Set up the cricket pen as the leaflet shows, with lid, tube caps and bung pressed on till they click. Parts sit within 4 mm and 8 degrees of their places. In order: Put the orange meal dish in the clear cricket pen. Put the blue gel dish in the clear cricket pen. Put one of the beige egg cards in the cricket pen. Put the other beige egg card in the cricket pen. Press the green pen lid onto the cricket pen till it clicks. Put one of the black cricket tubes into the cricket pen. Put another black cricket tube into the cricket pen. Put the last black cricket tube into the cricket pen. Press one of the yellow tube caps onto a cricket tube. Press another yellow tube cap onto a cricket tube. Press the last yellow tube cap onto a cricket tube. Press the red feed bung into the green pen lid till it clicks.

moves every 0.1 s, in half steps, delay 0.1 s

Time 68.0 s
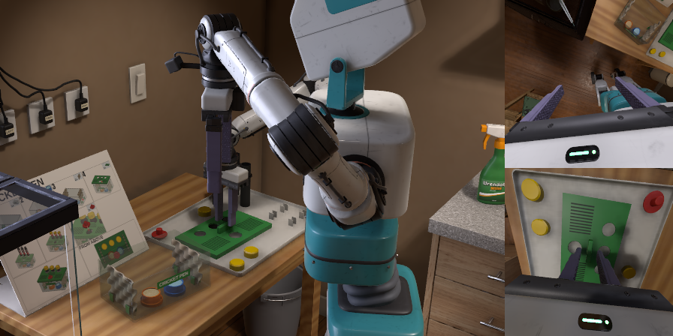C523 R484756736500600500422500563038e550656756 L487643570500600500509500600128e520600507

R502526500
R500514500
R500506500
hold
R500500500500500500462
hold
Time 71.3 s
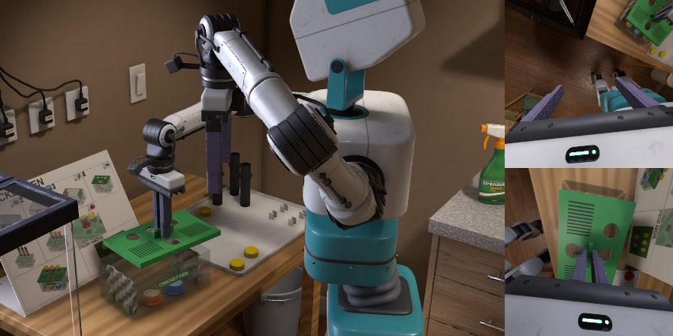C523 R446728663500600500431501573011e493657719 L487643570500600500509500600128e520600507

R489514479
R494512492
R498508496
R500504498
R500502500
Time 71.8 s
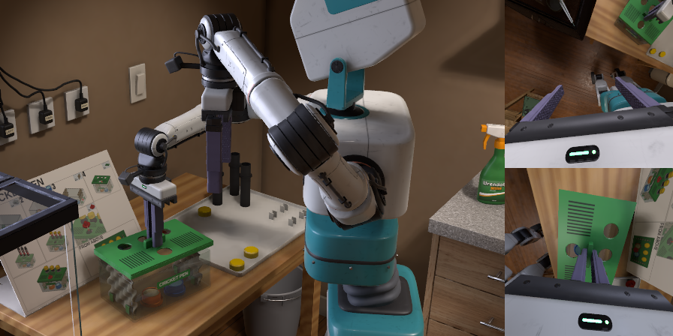C523 R444731659500600500432500573011e492658716 L487643570500600500509500600128e520600507

hold
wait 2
R500500500
R500506500
R500510502
R500510502
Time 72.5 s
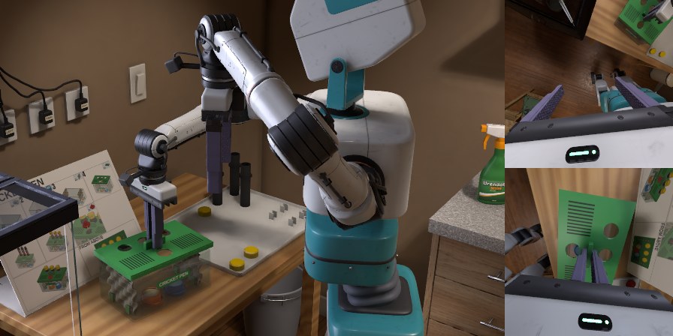C523 R444732659500600500432500573011e492659716 L487643570500600500509500600128e520600507

R500510500
R500512500
R500512500
R500512500
R500508500
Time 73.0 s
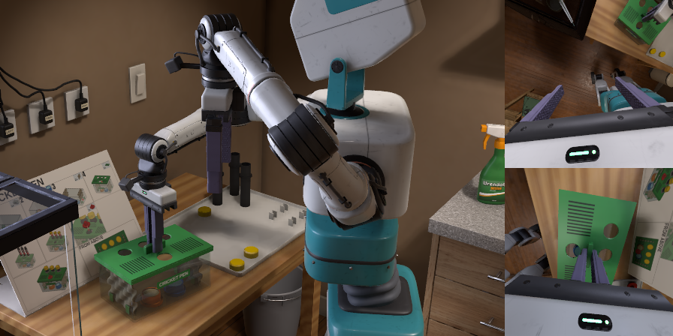C523 R443735659500600500432500573011e492660716 L487643570500600500509500600128e520600507

R500504500
hold
hold
R500504500
R500508500
R500514500
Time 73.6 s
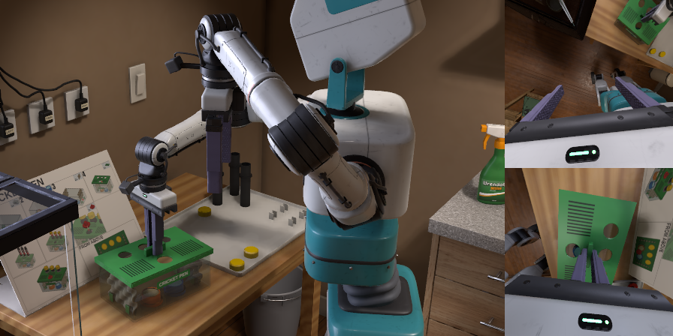C523 R443736659500600500432500573011e492661716 L487643570500600500509500600128e520600507

R500520500
R500524500
R502528500
R500528500
hold
hold
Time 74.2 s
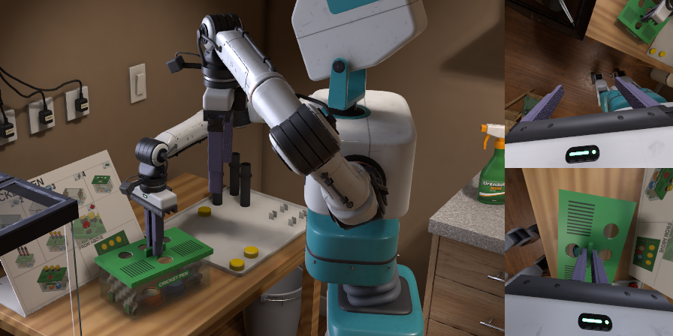C523 R444736659500600500432500573011e492661716 L487643570500600500509500600128e520600507

R500514500500500500519
R500504500
R500500500
hold
hold
hold
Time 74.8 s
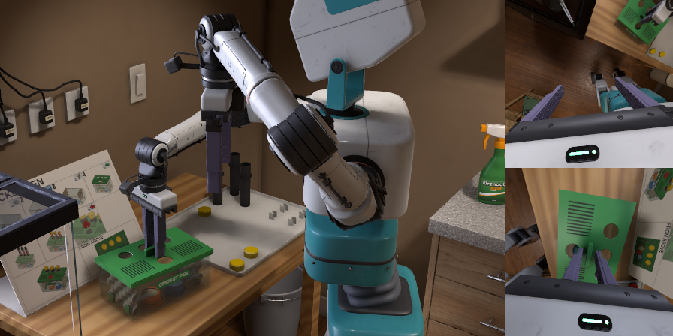C523 R443736659500600500432500573030e492661716 L487643570500600500509500600128e520600507

hold
hold
R500486500
R502468502
R503446514
R509434532
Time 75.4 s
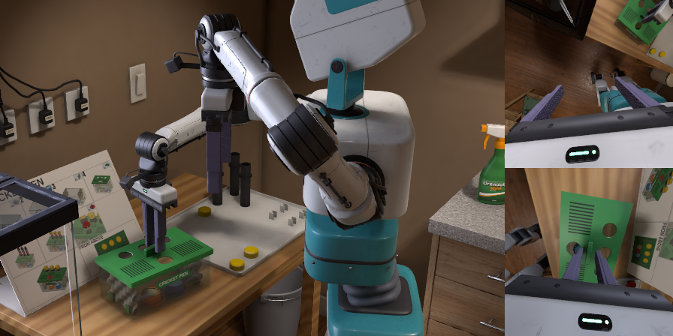C523 R444730660500600500432500573030e493658718 L487643570500600500509500600128e520600507

R515450563
R524478591500502498500
R527494603
R527496605500502498500
R527498605500504498500
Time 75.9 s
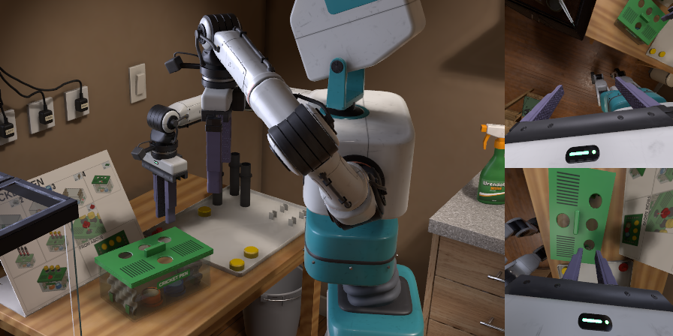C523 R449723681500600500432500574030e502655731 L487643570500600500509500600128e520600507

R527498605
R529498605500502500500e568490551
R529498605500502500500e568490545
R527498605e562490537
R525498605502502498528
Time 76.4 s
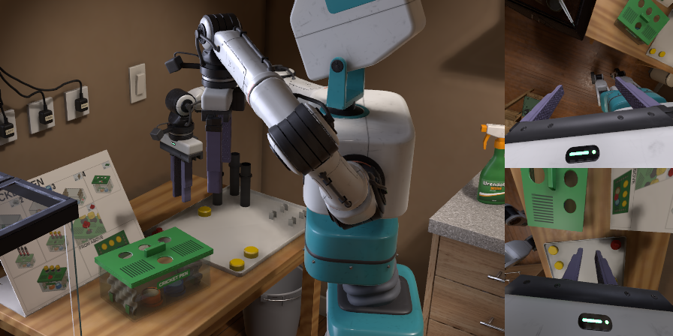C523 R457722712500600499434500575030e524652748 L487643570500600500509500600128e520600506

R525496605502504500500
R527496603
R527498605500502500500
R527498605500502498500
R527496605
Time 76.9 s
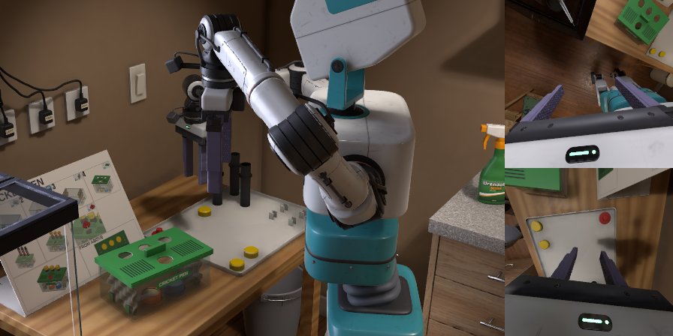C523 R464721738500600499436500577058e537652753 L487643570500600500509500600128e520600507

R527496605502504500500
R527496605
R527498605
R525498603502502500500
R525498601
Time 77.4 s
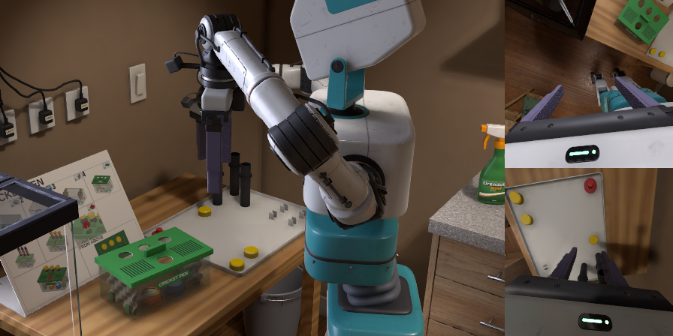C523 R471720767500600499438501578058e545651755 L487643570500600500509500600128e520600507

R522502587
R517506567502502500500
R510512543
R505514524
R503512512
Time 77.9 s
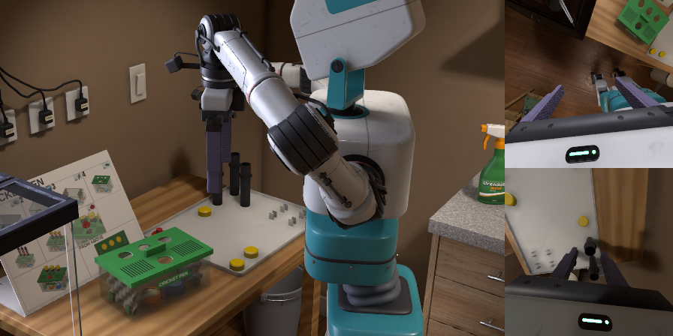C523 R476722786500600500439500579058e545652755 L487643570500600500509500600128e520600507

R502508504
R500506500500500500500
hold
hold
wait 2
R500514500
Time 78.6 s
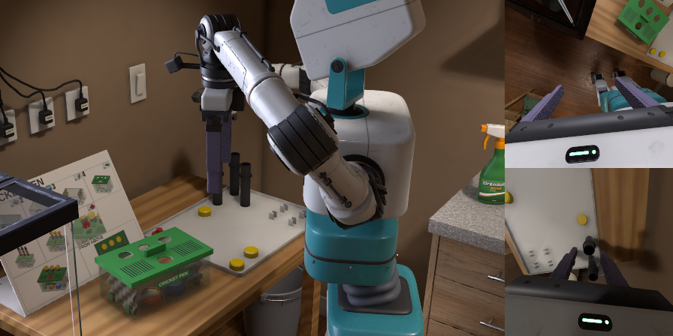C523 R476724786500600500439500579058e545652755 L487643570500600500509500600128e520600507

R498528500
R498538500
R500542500
R500540500
R500532500
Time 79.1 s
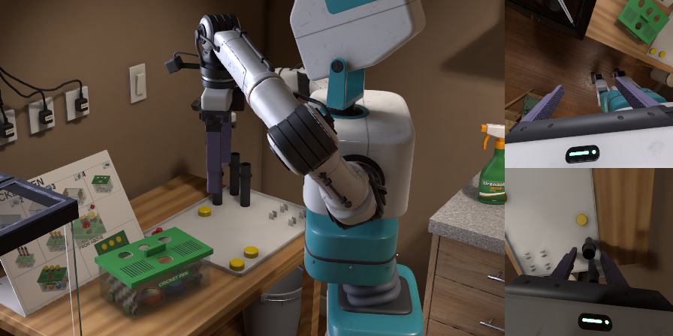C523 R476731786500600500439500579058e544654755 L487643570500600500509500600128e520600507

R500516500
hold
R500500500
R500500500500500500466
hold
hold
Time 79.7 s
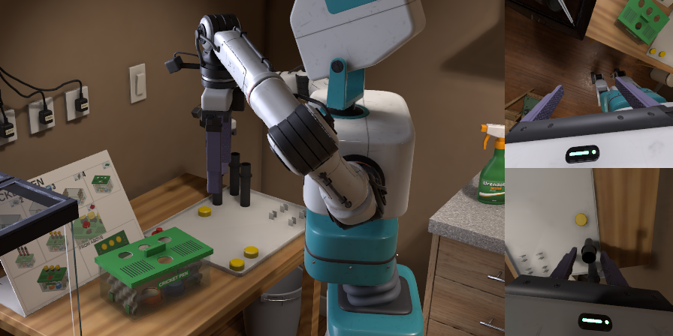C523 R476735786500600500439500579058e543655755 L487643570500600500509500600128e520600507

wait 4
R500500500500500500492
hold
hold
R500484500
R500466500e506484502
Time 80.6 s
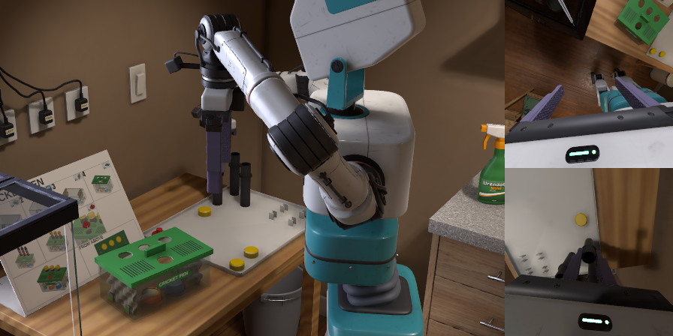C523 R476734786500600500439500579030e543655755 L487643570500600500509500600128e520600507

R498438496
R493418484
R480428451
R472454421
R462472404
